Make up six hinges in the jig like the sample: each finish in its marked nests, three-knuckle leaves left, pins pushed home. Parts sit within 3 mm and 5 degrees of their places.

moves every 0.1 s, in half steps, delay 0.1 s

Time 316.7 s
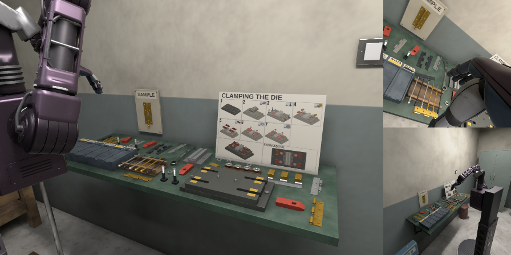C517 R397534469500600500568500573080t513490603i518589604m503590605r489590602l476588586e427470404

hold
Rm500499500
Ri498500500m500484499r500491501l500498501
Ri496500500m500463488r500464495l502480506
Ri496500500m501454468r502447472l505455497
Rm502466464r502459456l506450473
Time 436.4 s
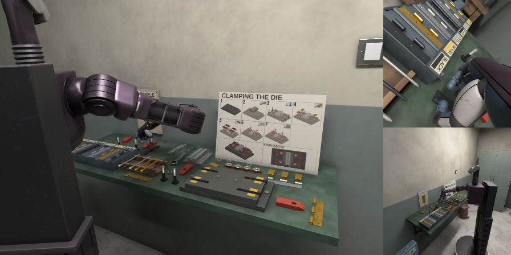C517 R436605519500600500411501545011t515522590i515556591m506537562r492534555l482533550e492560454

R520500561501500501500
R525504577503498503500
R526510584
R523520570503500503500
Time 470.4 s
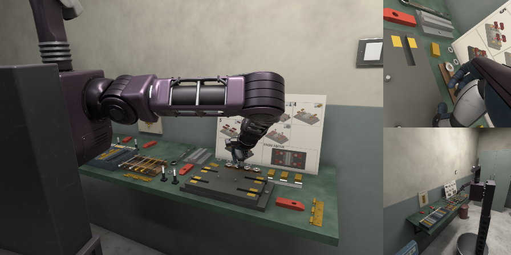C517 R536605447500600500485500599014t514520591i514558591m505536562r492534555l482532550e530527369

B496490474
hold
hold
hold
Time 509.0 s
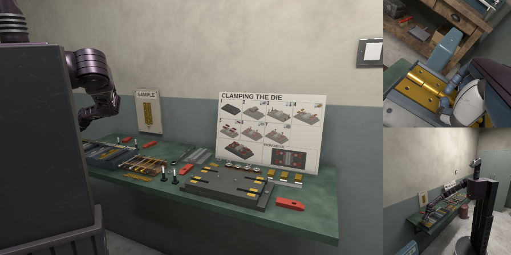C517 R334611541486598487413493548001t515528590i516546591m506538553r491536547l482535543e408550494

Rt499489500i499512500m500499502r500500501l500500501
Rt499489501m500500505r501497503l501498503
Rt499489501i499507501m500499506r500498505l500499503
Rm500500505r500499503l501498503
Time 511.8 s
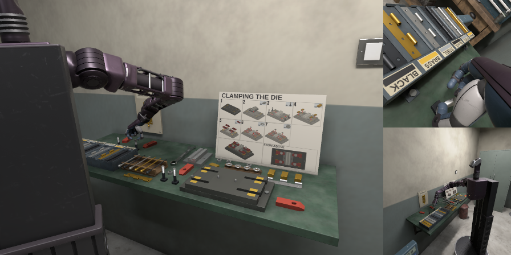C517 R422605535499600499403499525015t514520591i514558592m506537562r492534555l482533550e475537480

R552500494501496499500
R539500495501498499500
R522500496
hold
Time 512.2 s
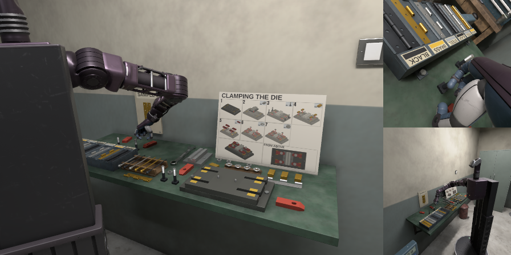C517 R433605534500600500403500523015t514520591i514558592m506537562r492534555l482533550e479535476

R501500499
hold
hold
R499498499 B499499500
B494495496
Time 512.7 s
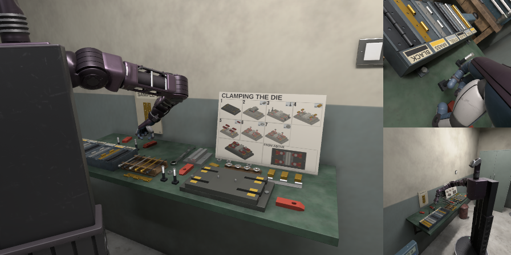C517 R433605534500600500403500523015t514520591i514558592m506537562r492534555l482533550e480535476

B484488490
B471479482
B461472476
B453466472
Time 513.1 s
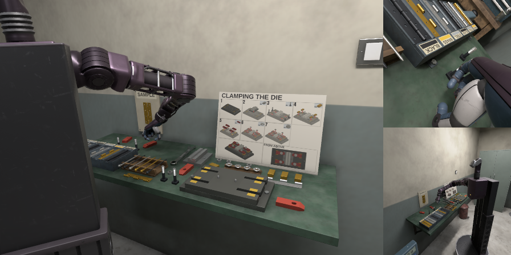C517 R446605528500600500403500526015t514520591i514558592m506537562r492534555l482533550e488534469

B450464470
B449464470
B453466471
B459470475
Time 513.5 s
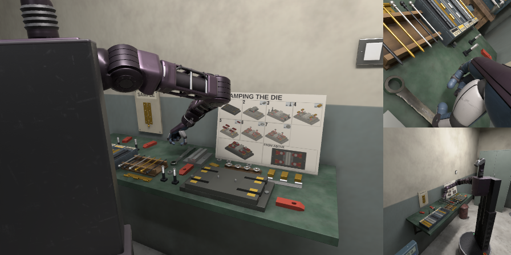C517 R479605508500600500406500534015t514520591i514558592m506537562r492534555l482533550e514534447

B470478481
B481486488
B491493494
B493492495
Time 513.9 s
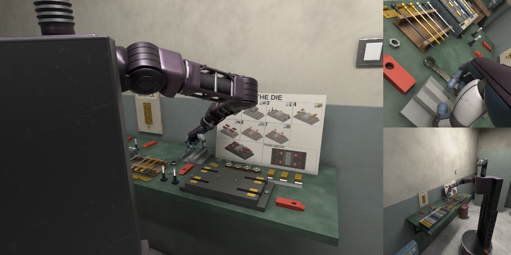C517 R496605495499600500408499539015t514520591i514558592m506537562r492534555l482533550e531534431

B486484490
B475472483
B465463477
B459457473
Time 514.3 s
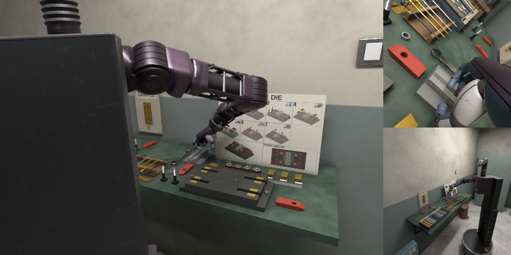C517 R508605489500600500409500542015t514520591i514558592m506537562r492534555l482533550e539535423

B457454471
B459456472
B461459474
B468466478
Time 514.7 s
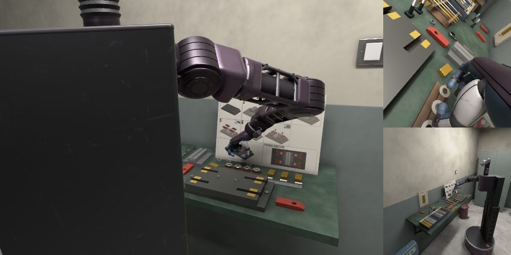C517 R540605467500600500413500549015t514520591i514558592m506537562r492534555l482533550e565535401

B476474484
B486485491
hold
hold
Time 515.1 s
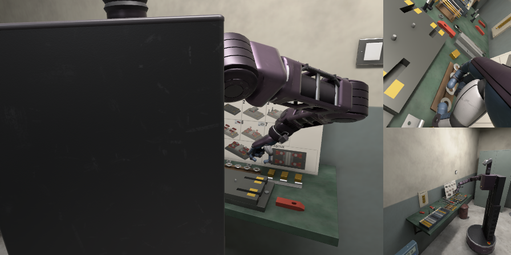C517 R555605455499600501415499553015t514520591i514558592m506537562r492534555l482533550e579534386

hold
hold
hold
hold
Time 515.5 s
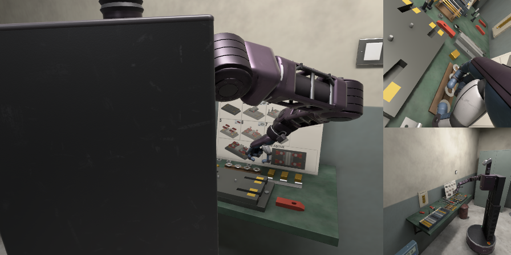C517 R554605456500600500415500553015t514520591i514558592m506537562r492534555l482533550e579534386

hold
hold
R503498497t500498500i499503500
R512498492
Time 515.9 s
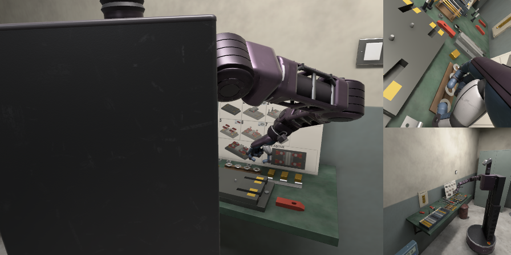C517 R554605456500600500415500553015t514520591i514558592m506537562r492534555l482533550e579535386

R521500489
R526500486500498500500
R536498481500496500500
R551498477500496500500
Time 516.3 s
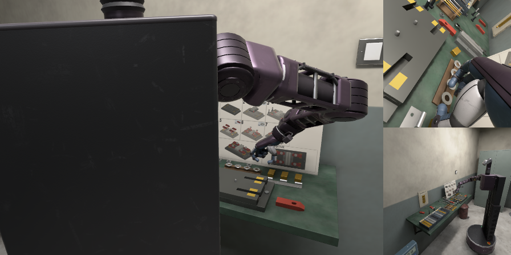C517 R559605454500600500415500552018t514518591i514561592m506537562r492534555l482533550e580534385

R571500467500494500500
R586502460500494500500
R589506459499494499500
R583512462499494499500
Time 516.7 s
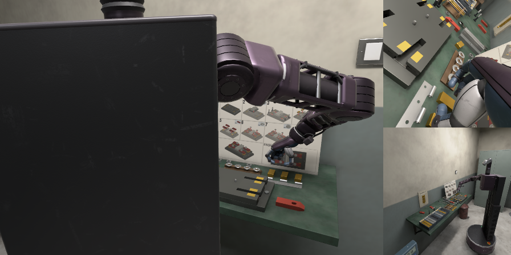C517 R573605448499600500413499549018t514518591i514561592m506537562r492534555l482533550e581533382

R564520469499494499500
R544526478
R523528486
R511524494501498499500
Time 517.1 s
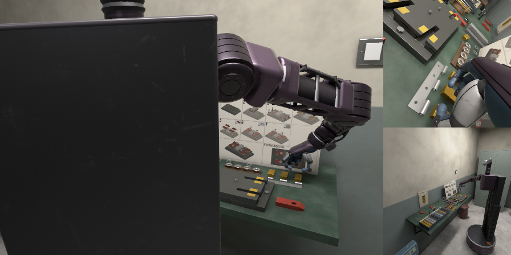C517 R585610443500600500411500546018t514518591i514561592m506537562r492534555l482533550e580536382

R503516497
hold
R499500499499500499500
hold
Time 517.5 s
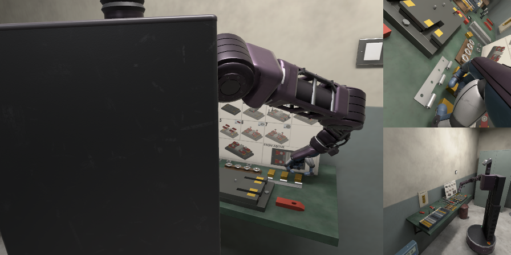C517 R586613443500600500411500545018t514518591i514561592m506537562r492534555l482533550e578538384

hold
hold
R497498500e496510499
Re494518497
Re493522493
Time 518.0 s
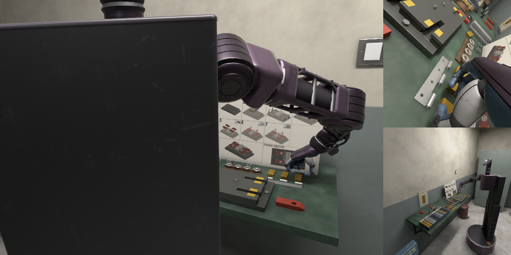C517 R586612443500600500411500545018t514518591i514561592m506537562r492534555l482533550e578539384

Re491526495
Re488528495
Re487528496
Re487528499
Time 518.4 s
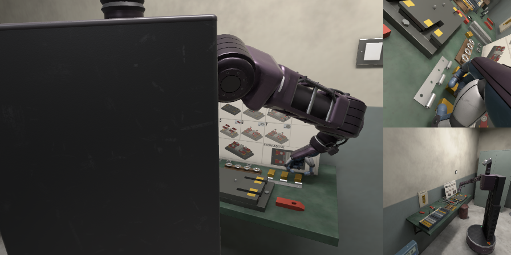C517 R586612443500600500411500545018t514518591i514561592m506537562r492534555l482533550e577543382

Re486530501
Re485528502
hold
hold
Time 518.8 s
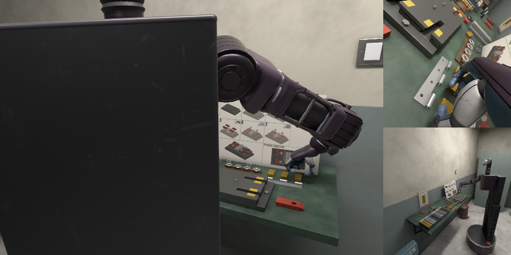C517 R586612443500600500411500545018t514518591i514561592m506537562r492534555l482533550e574548382

hold
R497500500
R497506497
R497514497
R497524497
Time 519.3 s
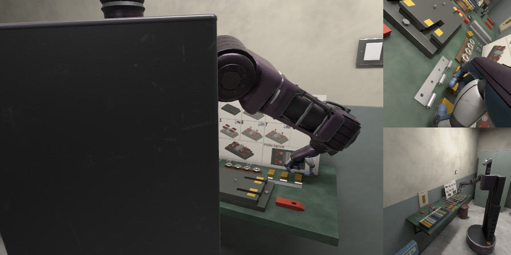C517 R586613443500600500411500545018t514518591i514561592m506537562r492534555l482533550e574549382

R497528497e494504519
R497528497e494500519
R500522497e494500519
R499518499e491502519
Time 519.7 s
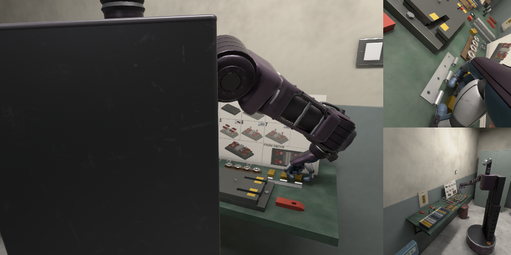C517 R586618442500600500411500545018t514518591i514561592m506537562r492534555l482533550e572550384

R497514500e494502516
R496510499500498500500e496500513
R497506497e496500510
R499502499e496498507
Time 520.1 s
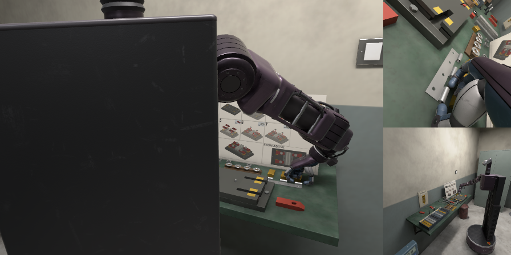C517 R586621442500600500411500545018t514518591i514561592m506537562r492534555l482533550e571551387

Re496498507
hold
hold
hold
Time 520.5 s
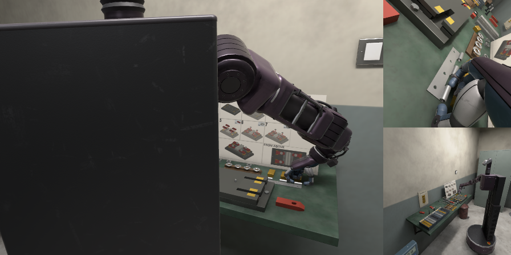C517 R586622442500600500411500545018t514518591i514561592m506537562r492534555l482533550e571550388

Rt501505500i501495500
hold
Ri501495500
Ri500495500
Rt499499499i500498499
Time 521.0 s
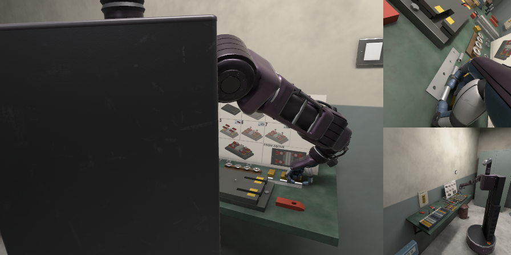C517 R586622442500600500411500545012t515522591i515557592m506537562r492534555l482533550e571550388

Rt500504497i501494497m500500498r500500498l500500498
Rt501509496i502491495m500500497
Rt501510497r500500497l501500498
R497496497t501511497i502490496m500500497l501500498
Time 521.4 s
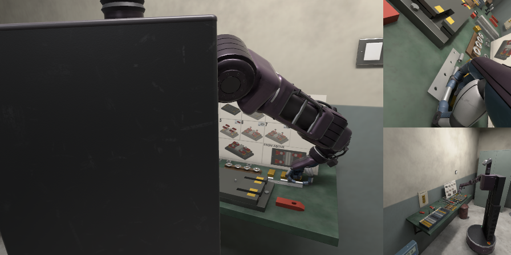C517 R586622442500600500411500545010t515523590i515554591m506537560r492534554l482533548e571550388

R497494497r500500498
R497494497500502500500m500500497r500500498l500500498
R498494496500504500500t501510496i501489495r500500498l500500498
R501496490500508500500
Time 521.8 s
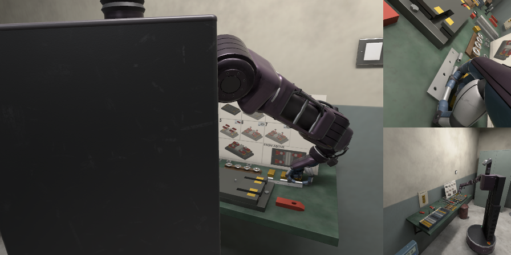C517 R586621442500600500411500545010t515523590i515555592m506537557r492533551l483533546e571550387

R503498481500512500500m500500498r500500498l500501498
R504498471500520500500
R506498464500526500500
R508496459503532500500m500501498r500501499l500501499
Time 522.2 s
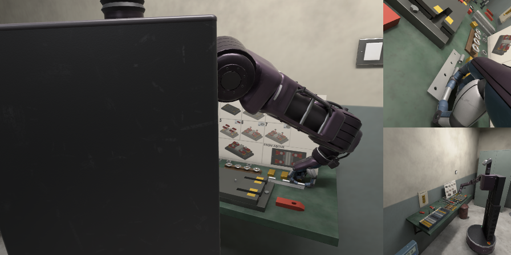C517 R587621438500600499416500554010t515523591i515554592m506537555r492533549l482534544e574550381

R508498453503536500500
R508498450500540500500
R505498450500542500500
R502498453500542500500r500501499l500501499
